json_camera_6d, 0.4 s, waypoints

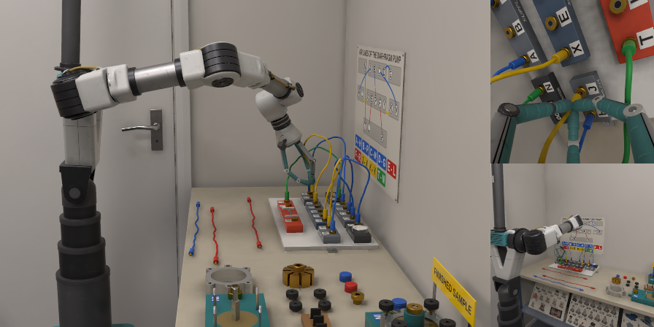R 207 57 2069, 45 85 29, -61 5 79, 1, tips 0 -6 199, 5 3 198, -6 5 199. Base. Camera 583, 0 -98 -21
{"arm": {"position": [0.207, 0.057, 2.069], "rotation": [-0.657, 0.531, -0.536, -0.606, 0.051, 0.794], "gripper": 0.001, "thumb": [0.000, -0.006, 0.199], "index": [0.005, 0.003, 0.198], "middle": [-0.006, 0.005, 0.199]}, "base": [0.000, 0.000, 0.000]}

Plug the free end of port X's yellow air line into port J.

{"arm": {"position": [0.207, 0.062, 2.071], "rotation": [-0.657, 0.531, -0.535, -0.606, 0.051, 0.794], "gripper": 0.000, "thumb": [0.000, 0.001, 0.196], "index": [0.002, 0.001, 0.197], "middle": [0.003, -0.002, 0.196]}, "base": [0.000, 0.000, 0.000]}
